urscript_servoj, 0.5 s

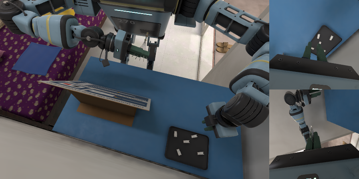R joints -51 146 85 128 59 -9 -53, 387 95 280, 4 98 -20, -1 -20 -98, 1. L joints 129 55 -94 84 95 -92 136, 571 385 142, 0 -1 -100, 95 30 -1, 18. Torso joints 339. Base. Camera 738 126 699, -42 -9 -90, -21 98 0
servoj([-0.8885, 2.5400, 1.4790, 2.2327, 1.0251, -0.1545, -0.9334]) # right
rq_move(252) # right
servoj([2.2553, 0.9648, -1.6484, 1.4676, 1.6504, -1.6060, 2.3788]) # left
rq_move(213) # left
set_torso([0.339])
set_base([0.000, 0.000, 0.0000])

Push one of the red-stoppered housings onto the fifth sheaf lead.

servoj([-0.8904, 2.5400, 1.4789, 2.2328, 1.0240, -0.1537, -0.9340]) # right
rq_move(255) # right
servoj([2.1189, 0.9319, -1.7134, 1.3732, 1.5867, -1.4244, 2.3959]) # left
